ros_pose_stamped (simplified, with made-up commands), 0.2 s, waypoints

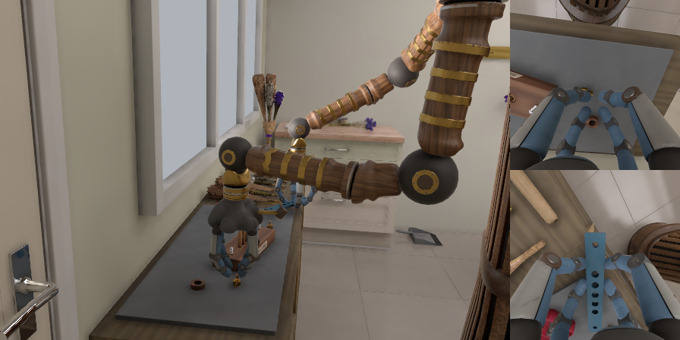R 618 -412 46, 0 0 -100, -49 87 0, 46, tips 0 -33 178, 33 1 178, 2 32 177, -33 -1 177. L 533 243 74, -1 0 -100, -94 35 1, 28, tips 0 23 179, 23 0 178, 0 -24 179, -24 0 179. Base. Camera 68 1138 568, 41 -88 -24, -90 -43 3
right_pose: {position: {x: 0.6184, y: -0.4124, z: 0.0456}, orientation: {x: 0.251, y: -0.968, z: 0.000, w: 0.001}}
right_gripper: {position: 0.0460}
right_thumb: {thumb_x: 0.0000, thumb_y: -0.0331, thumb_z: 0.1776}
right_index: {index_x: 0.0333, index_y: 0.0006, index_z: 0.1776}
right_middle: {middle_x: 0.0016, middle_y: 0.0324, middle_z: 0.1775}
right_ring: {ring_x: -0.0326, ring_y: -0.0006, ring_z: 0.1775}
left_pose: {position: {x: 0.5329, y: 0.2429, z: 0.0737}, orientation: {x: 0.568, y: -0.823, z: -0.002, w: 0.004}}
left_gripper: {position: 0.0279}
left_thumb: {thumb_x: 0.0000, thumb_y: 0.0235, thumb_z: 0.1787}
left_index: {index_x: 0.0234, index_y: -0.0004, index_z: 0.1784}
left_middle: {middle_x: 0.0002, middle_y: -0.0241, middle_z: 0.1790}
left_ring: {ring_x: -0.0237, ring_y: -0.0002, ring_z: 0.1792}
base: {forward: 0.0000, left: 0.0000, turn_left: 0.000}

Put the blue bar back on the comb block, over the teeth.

right_pose: {position: {x: 0.6261, y: -0.3940, z: 0.0640}, orientation: {x: 0.251, y: -0.968, z: 0.000, w: 0.001}}
right_gripper: {position: 0.0307}
right_thumb: {thumb_x: 0.0000, thumb_y: -0.0291, thumb_z: 0.1761}
right_index: {index_x: 0.0263, index_y: -0.0055, index_z: 0.1746}
right_middle: {middle_x: -0.0038, middle_y: 0.0272, middle_z: 0.1753}
right_ring: {ring_x: -0.0266, ring_y: 0.0053, ring_z: 0.1751}
left_pose: {position: {x: 0.5329, y: 0.2432, z: 0.0737}, orientation: {x: 0.568, y: -0.823, z: -0.001, w: 0.004}}
left_gripper: {position: 0.0281}
left_index: {index_x: 0.0227, index_y: -0.0004, index_z: 0.1784}
left_middle: {middle_x: 0.0002, middle_y: -0.0242, middle_z: 0.1789}
left_ring: {ring_x: -0.0236, ring_y: -0.0002, ring_z: 0.1792}
base: {forward: 0.0001, left: -0.0001, turn_left: 0.000}
